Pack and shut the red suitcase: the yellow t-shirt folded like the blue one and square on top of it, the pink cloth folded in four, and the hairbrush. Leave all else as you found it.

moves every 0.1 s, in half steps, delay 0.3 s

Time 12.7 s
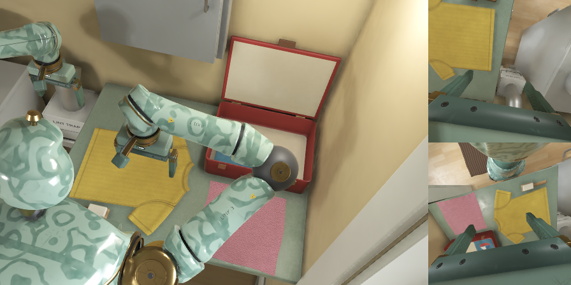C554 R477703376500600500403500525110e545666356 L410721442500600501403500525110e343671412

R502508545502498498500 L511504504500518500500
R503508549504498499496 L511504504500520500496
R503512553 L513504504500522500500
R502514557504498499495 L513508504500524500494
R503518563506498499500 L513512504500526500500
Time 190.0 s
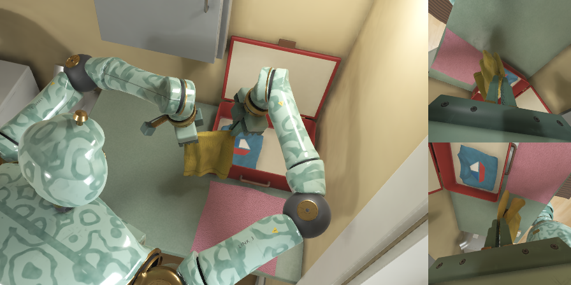C554 R530709410471595510523518404004e560672335 L502709403515597521477482596007e435679427

hold
hold
hold
hold
hold
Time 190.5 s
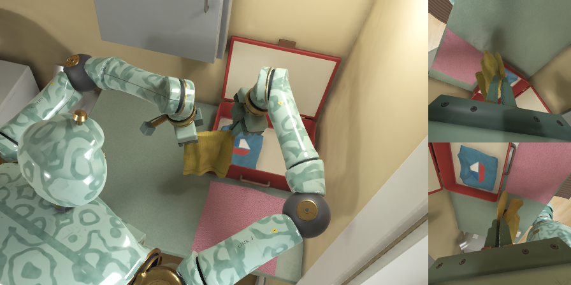C554 R529709410471595510524517404004e560672335 L502709403515597521476483596007e435679427

hold
hold
hold
hold
hold
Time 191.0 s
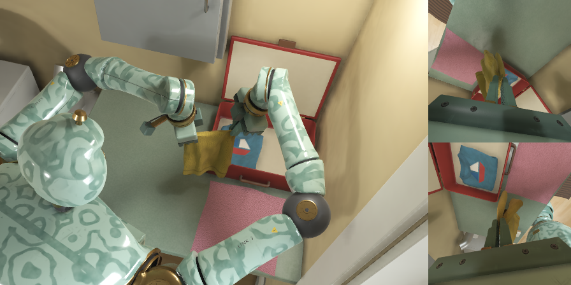C554 R529709410471595510524517404004e560672335 L502709403515597521476483596007e435679427

hold
hold
hold
hold
hold
